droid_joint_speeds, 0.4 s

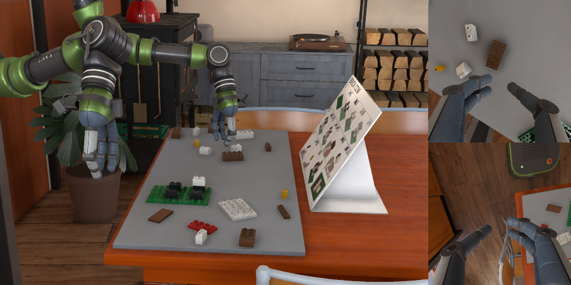R joints 19 -6 118 -39 -98 -115, 388 -401 235, 0 0 -100, 8 100 0, 26, tips 0 -22 146, 12 21 147, -12 21 147. L joints 3 16 69 30 -72 111, 579 205 95, -7 11 -99, 49 -86 -13, 26, tips 0 22 145, 12 -21 147, -12 -21 147. Torso joints 751. Base. Camera 676 -1327 610, -8 94 -33, 100 8 0

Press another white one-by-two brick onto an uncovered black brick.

[0.00, 0.00, 0.00, 0.00, 0.00, 0.00, 0.80, 0.000, 0.000, 0.000, 0.000, 0.000, 0.000, 0.000, 0.000, 0.000, 0.37, 0.35, -0.71, 0.14, 0.26, -0.32, 0.80, 0.000, 0.000, 0.000, 0.000, 0.000, 0.000, 0.000, 0.000, 0.000, 0.000, 0.000, 0.000, 0.000]
